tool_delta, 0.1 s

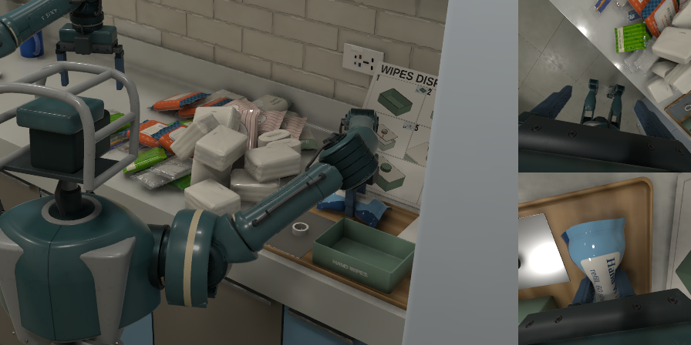R 234 926 1562, 1 100 0, 56 -1 83, 31. L -343 660 1622, 0 100 0, 99 0 -12, 110. Base. Camera 943, 1 47 88, 100 -2 0

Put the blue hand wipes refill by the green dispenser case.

R500500485500500500497 L500500500 B500500500
